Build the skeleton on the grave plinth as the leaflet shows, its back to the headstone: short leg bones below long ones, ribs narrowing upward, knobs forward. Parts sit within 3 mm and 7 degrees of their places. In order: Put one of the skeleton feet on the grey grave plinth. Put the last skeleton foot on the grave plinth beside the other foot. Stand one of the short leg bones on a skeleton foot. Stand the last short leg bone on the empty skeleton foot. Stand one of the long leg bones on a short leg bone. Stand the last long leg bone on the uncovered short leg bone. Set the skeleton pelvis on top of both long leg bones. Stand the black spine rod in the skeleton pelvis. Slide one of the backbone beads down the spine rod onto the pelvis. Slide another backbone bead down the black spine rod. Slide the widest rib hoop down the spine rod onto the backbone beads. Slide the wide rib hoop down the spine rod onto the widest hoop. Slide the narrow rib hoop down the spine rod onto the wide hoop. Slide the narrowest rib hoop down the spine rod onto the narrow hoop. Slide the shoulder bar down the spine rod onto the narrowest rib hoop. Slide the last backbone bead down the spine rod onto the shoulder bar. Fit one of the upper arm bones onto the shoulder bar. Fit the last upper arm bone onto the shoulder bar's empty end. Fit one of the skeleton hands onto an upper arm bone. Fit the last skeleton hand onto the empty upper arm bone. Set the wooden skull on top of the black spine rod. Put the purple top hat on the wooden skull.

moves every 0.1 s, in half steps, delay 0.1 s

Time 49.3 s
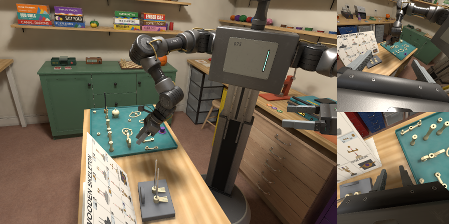C526 R472643455443582491484500599035e474540476 L594564386420527554556500583110e704540392

R428502588499508494500e428500627
R428504588499510494500e432512645
R425506587502510495500e443524655
R424510585500510496500e458522655
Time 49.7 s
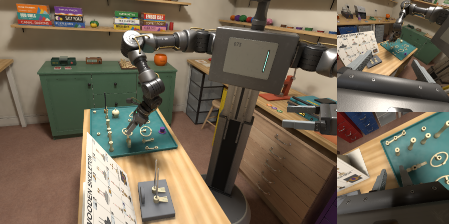C526 R457643473447584495490500600035e460540502 L594564386420528554556499583110e704540392

R422514586500512496500e473516644
R424514585500512496500
R425516582499512494500
R427522581499510494500e502504607
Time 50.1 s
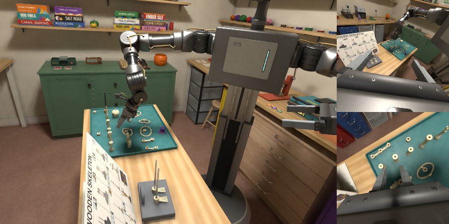C526 R442646490449586500499500600035e454544531 L594564386420528554556500583110e704540392

R432530577500510496500e507512583
R447544561499508498500e506516548
R463554539499506498500e503518512
R482548519499502498500
